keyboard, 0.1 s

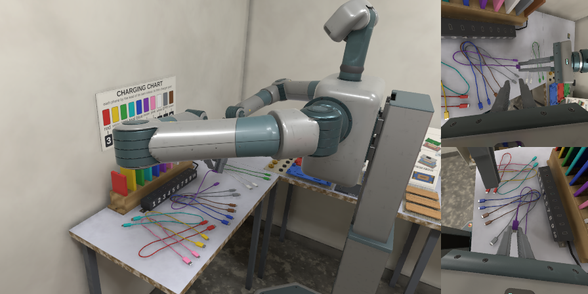R 26 629 1150, -24 85 -46, -71 16 68, 15. L 1 545 1053, 26 84 48, 42 -55 73, 26. Base. Camera 733, 2 41 91, 100 -6 0

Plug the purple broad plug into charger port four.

R> a7 r4 s6 k3 j2 x15 L> a3 f6 w7
